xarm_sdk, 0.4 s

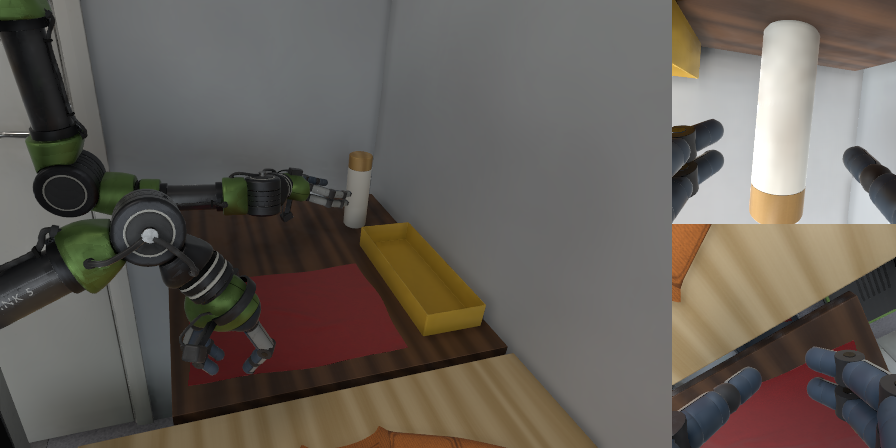R 335 -176 905, 7 16 -98, -91 42 0, 30, tips 0 -24 146, 12 23 147, -12 23 146. L 629 324 910, 93 25 -26, -26 97 0, 82, tips 0 50 146, 12 -49 147, -12 -49 147. Base. Camera 303 -651 1379, 29 83 -48, 95 -29 7
right.set_servo_cartesian([335.3, -176.0, 904.7, 179.8, 10.0, -115.0])
right.set_gripper_position(202)
right.move_thumb(0.0, -24.2, 145.7)
right.move_index(11.5, 23.0, 146.6)
right.move_middle(-11.5, 22.8, 146.4)
left.set_servo_cartesian([629.0, 324.3, 910.4, -179.8, 75.0, -164.6])
left.set_gripper_position(550)
left.move_thumb(0.0, 49.7, 145.7)
left.move_index(11.5, -49.0, 146.9)
left.move_middle(-11.5, -49.0, 146.9)
base.move(0.0, 0.0, 0.0)

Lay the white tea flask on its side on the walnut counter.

right.set_servo_cartesian([335.5, -176.0, 904.3, 179.8, 10.0, -115.0])
right.set_gripper_position(199)
right.move_thumb(0.0, -23.7, 145.8)
right.move_index(11.5, 22.5, 147.0)
right.move_middle(-11.5, 22.5, 147.0)
left.set_servo_cartesian([675.7, 336.9, 897.6, -179.9, 74.9, -164.7])
left.set_gripper_position(489)
left.move_thumb(0.0, 43.7, 145.5)
left.move_index(11.5, -45.0, 146.9)
left.move_middle(-11.5, -45.0, 146.9)
base.move(0.2, -0.1, 0.0)
